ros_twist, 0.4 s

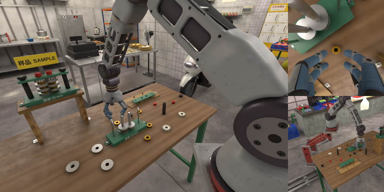R 689 -392 57, -1 0 -100, 98 18 -1, 42, tips 19 -29 146, 18 28 147, -18 29 147, -18 -29 147. Base. Camera 501 223 516, 5 -87 -49, -100 -5 -2

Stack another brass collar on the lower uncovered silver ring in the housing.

twist: {linear: {x: 0.007, y: -0.010, z: -0.040}, angular: {x: 0.00, y: -0.01, z: 0.07}}
gripper: {position: 0.042}
thumb: {thumb_x: 0.000, thumb_y: 0.000, thumb_z: 0.000}
index: {index_x: 0.000, index_y: 0.000, index_z: 0.000}
middle: {middle_x: 0.000, middle_y: 0.000, middle_z: 0.000}
ring: {ring_x: 0.000, ring_y: 0.000, ring_z: 0.000}
cmd_vel: {linear: {x: 0.000, y: 0.000}, angular: {z: 0.000}}
